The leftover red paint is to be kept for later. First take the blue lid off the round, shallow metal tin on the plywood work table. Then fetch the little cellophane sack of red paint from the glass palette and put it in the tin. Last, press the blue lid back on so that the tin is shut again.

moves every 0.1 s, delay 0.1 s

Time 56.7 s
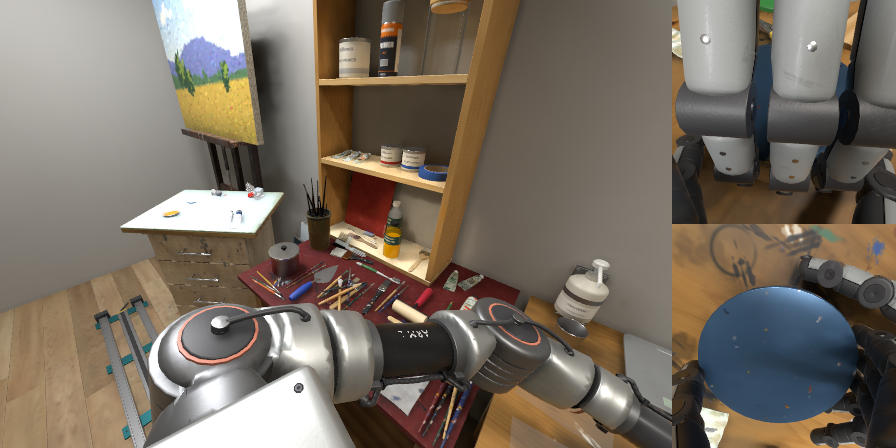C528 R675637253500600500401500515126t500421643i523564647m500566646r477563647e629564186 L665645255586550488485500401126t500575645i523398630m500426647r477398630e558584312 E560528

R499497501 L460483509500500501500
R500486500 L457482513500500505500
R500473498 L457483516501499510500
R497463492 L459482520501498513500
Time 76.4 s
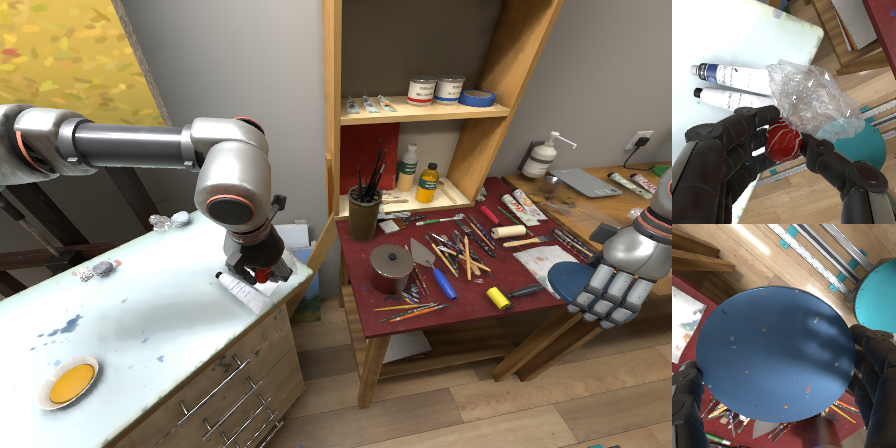C541 R620601320500600500437500422126t500419642i523562647m500565647r477561647e657553247 L466596327491597524591517462018t500518645i523487646m500482647r477488646e388530312 E500541

B505475493
B505471492
B505467490
B507463489
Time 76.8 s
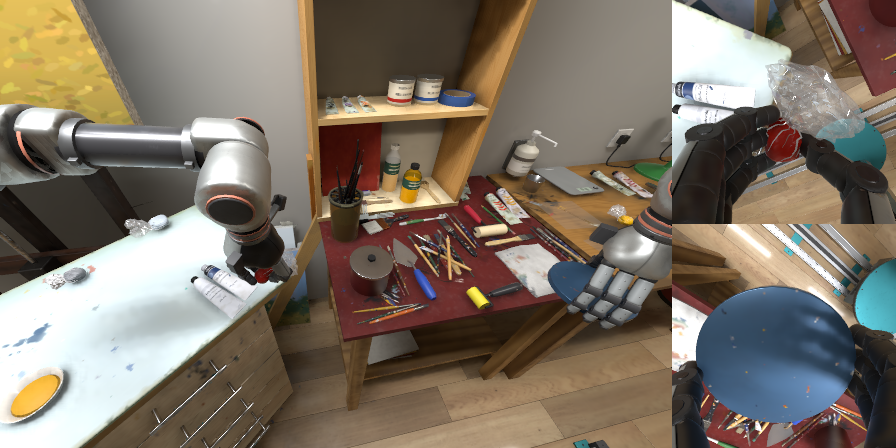C541 R620601320500600500437500422126t500419642i523562647m500565647r477561647e656553246 L466596327491597524591517462018t500518645i523487646m500482647r477488646e386530311 E500541

B509459488
B509456488
B510452487
B512449485
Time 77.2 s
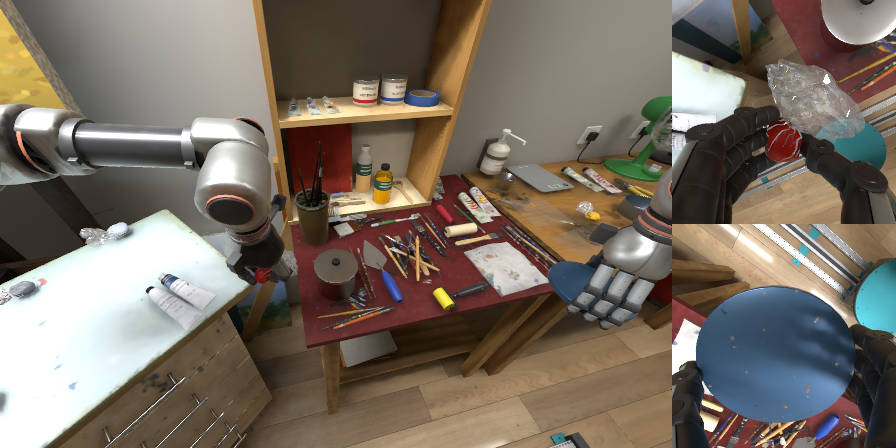C541 R620601320500600500437500422126t500419642i523562647m500565647r477561647e655553246 L466596327491597524591517462018t500518645i523487646m500482647r477488646e385530310 E500541

B513446484
B514443483
B516440483
B517438483
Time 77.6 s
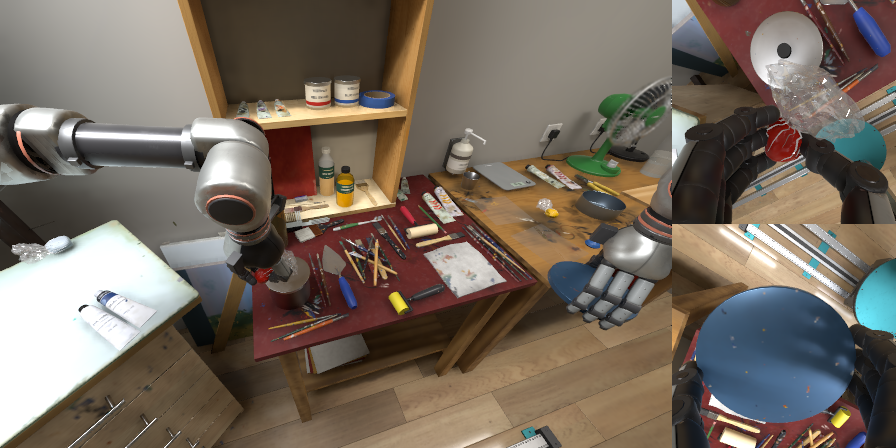C541 R620601320500600500437500422126t500419642i523562647m500565647r477561647e654553246 L466596327491597524591518462018t500518645i523487646m500482647r477488646e384530310 E500541

B518436482
B521435481
B522434480
B522433480
